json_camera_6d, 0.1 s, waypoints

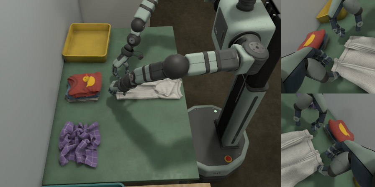R -97 -101 1464, 12 71 69, -92 34 -19, 34, tips 13 16 104, 18 63 105, 3 62 105, -10 63 102. L -102 -6 1392, 12 51 85, 89 32 -32, 34, tips 13 -16 105, 17 -62 106, 3 -63 105, -10 -63 102. Base. Camera 1920, -1 -62 -79
{"right": {"position": [-0.097, -0.101, 1.464], "rotation": [0.364, 0.616, -0.699, -0.924, 0.335, -0.186], "gripper": 0.034, "thumb": [0.013, 0.016, 0.104], "index": [0.018, 0.063, 0.105], "middle": [0.003, 0.062, 0.105], "ring": [-0.010, 0.063, 0.102]}, "left": {"position": [-0.102, -0.006, 1.392], "rotation": [0.437, -0.800, 0.412, 0.891, 0.322, -0.319], "gripper": 0.034, "thumb": [0.013, -0.016, 0.105], "index": [0.017, -0.062, 0.106], "middle": [0.003, -0.063, 0.105], "ring": [-0.010, -0.063, 0.102]}, "base": [0.000, 0.000, 0.000]}

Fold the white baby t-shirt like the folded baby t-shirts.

{"right": {"position": [-0.104, -0.090, 1.467], "rotation": [0.335, 0.626, -0.705, -0.936, 0.308, -0.171], "gripper": 0.034, "thumb": [0.013, 0.016, 0.104], "index": [0.018, 0.063, 0.106], "middle": [0.003, 0.063, 0.105], "ring": [-0.010, 0.063, 0.102]}, "left": {"position": [-0.106, -0.006, 1.405], "rotation": [0.410, -0.809, 0.421, 0.904, 0.301, -0.302], "gripper": 0.034, "thumb": [0.013, -0.016, 0.105], "index": [0.017, -0.062, 0.106], "middle": [0.003, -0.063, 0.105], "ring": [-0.010, -0.063, 0.102]}, "base": [0.000, 0.000, 0.000]}
